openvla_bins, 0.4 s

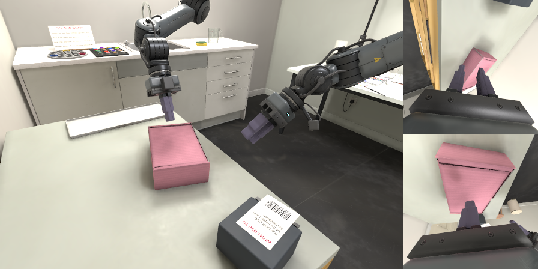R -99 -53 688, 20 98 6, 84 -20 51, 0. L 133 2 610, -70 67 25, -56 -30 -77, 30. Base. Camera 441, 4 -86 -51

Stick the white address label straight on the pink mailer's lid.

128 128 128 128 128 128 2 160 156 78 89 93 140 81 128 128 128
